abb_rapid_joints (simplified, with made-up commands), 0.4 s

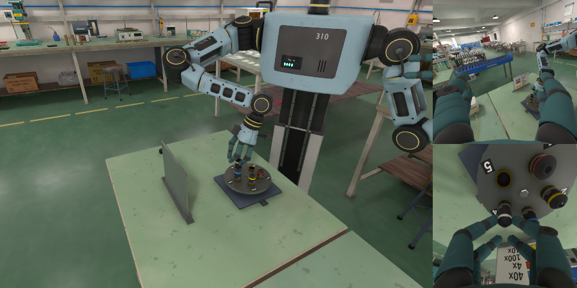R joints 71 36 -113 131 -133 95 -114, 297 -143 101, 21 -27 -94, 79 61 0, 20, tips 19 -18 130, 19 18 131, -19 12 129, -19 -12 129. L joints -1 22 61 135 -57 99 -127, 310 291 476, 49 -87 -7, -87 -48 -16, 112, tips 19 66 131, 19 -66 131, -19 -66 131, -19 66 131. Torso joints 793. Base. Camera 975 134 596, -76 -40 -51, -47 88 2
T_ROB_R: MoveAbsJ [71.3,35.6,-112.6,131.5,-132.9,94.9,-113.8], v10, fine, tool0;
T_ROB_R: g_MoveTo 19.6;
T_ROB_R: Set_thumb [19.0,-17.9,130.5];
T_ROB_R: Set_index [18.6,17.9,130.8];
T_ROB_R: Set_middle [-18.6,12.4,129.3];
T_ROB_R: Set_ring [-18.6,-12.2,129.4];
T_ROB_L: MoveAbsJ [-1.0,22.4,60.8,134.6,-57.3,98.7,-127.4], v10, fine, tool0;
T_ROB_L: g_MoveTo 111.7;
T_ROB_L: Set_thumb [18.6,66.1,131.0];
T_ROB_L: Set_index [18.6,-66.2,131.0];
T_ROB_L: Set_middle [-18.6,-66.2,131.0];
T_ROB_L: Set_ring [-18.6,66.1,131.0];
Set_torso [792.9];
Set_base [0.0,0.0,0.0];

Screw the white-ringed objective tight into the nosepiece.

T_ROB_R: MoveAbsJ [60.7,36.3,-96.5,121.5,-115.9,101.7,-67.8], v200, fine, tool0;
T_ROB_R: g_MoveTo 3.6;
T_ROB_R: Set_thumb [19.0,-7.6,127.4];
T_ROB_R: Set_index [18.6,0.1,124.7];
T_ROB_R: Set_middle [-18.6,1.7,124.7];
T_ROB_R: Set_ring [-18.6,-1.0,124.7];
T_ROB_L: MoveAbsJ [-1.0,22.3,61.0,134.7,-57.2,98.8,-127.3], v10, fine, tool0;
Set_base [0.0,0.1,0.0];
